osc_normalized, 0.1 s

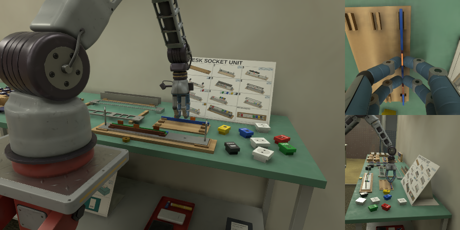R 820 -149 39, 0 -11 -99, 100 1 0, 0, tips 18 -8 147, 18 8 148, -18 7 147, -18 -8 147. Base. Camera -65 -368 322, 91 27 -30, 30 -95 4

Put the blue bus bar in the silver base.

[0.000, 0.000, 0.000, 0.000, 0.000, 0.000, 1.00, 0.000, 0.085, -0.035, 0.000, -0.114, -0.053, 0.000, -0.084, -0.048, 0.000, 0.075, -0.049, 0.000, 0.000, 0.000]
